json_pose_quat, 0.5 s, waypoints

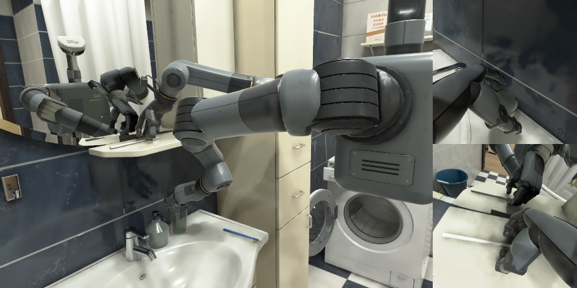R 700 156 1228, -1 35 -94, 96 -25 -11, 14, tips 18 25 107, 26 66 108, 6 44 74, -13 40 65. L 704 16 977, 59 -41 -69, -57 -82 -1, 84, tips 17 3 124, 28 -98 125, 6 -97 125, -13 -40 67. Camera -61 674 1395, 65 -73 -21, -75 -66 -5
{"right": {"position": [0.700, 0.156, 1.228], "rotation": [0.145, -0.785, -0.593, -0.101], "gripper": 0.014, "thumb": [0.018, 0.025, 0.107], "index": [0.026, 0.066, 0.108], "middle": [0.006, 0.044, 0.074], "ring": [-0.013, 0.040, 0.065]}, "left": {"position": [0.704, 0.016, 0.977], "rotation": [0.113, 0.878, -0.277, 0.374], "gripper": 0.084, "thumb": [0.017, 0.003, 0.124], "index": [0.028, -0.098, 0.125], "middle": [0.006, -0.097, 0.125], "ring": [-0.013, -0.040, 0.067]}}

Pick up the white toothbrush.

{"right": {"position": [0.700, 0.155, 1.228], "rotation": [0.145, -0.785, -0.593, -0.102], "gripper": 0.016, "thumb": [0.017, 0.023, 0.108], "index": [0.026, 0.069, 0.109], "middle": [0.006, 0.044, 0.075], "ring": [-0.013, 0.040, 0.067]}, "left": {"position": [0.723, 0.031, 0.944], "rotation": [0.112, 0.881, -0.305, 0.345], "gripper": 0.085, "thumb": [0.017, 0.004, 0.123], "index": [0.028, -0.097, 0.125], "ring": [-0.013, -0.040, 0.068]}}
